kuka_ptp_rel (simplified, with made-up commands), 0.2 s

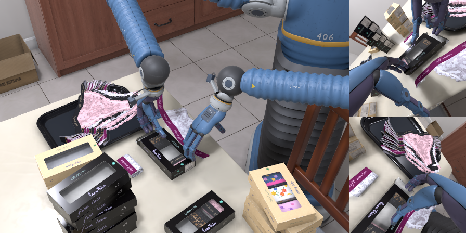R joints -27 107 29 117 95 -87 166, 591 -511 64, 29 34 -90, -58 -69 -44, 85, tips 15 -9 141, 24 91 142, 6 91 142, -9 32 71. L joints 104 -1 -95 94 70 -67 62, 599 -344 60, -13 6 -99, -76 64 14, 116, tips 15 27 139, 23 -111 142, 6 -111 142, -10 -112 137. Torso joints 222. Camera 1513 -199 1016, -71 -19 -68, -24 97 -2

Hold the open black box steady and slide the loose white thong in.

R: PTP_REL {A1 0.15, A2 -0.11, A3 -0.01, A4 0.03, A5 0.00, A6 -0.15, A7 -0.04}
R: GRIP(84.6)
